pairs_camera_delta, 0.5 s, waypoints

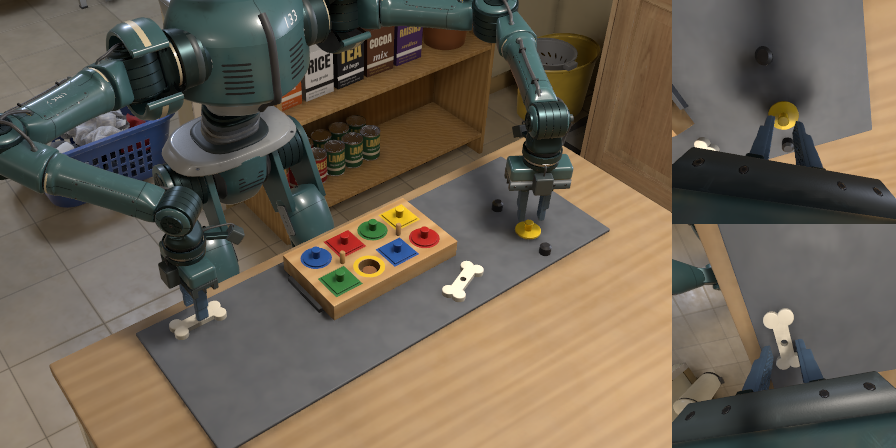R -239 139 1423, 2 76 65, 59 52 -62, 33. L 368 -20 1577, 2 76 65, 100 -4 2, 27. Base. Camera 1073, -2 -76 -65

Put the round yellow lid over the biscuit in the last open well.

R: position x=+0 y=+0 z=+0 | L: position x=+0 y=+19 z=+15 rotation rx=+0.0 ry=+0.0 rz=-0.1 | base forward=+0 left=+0 turn_left=+0.0
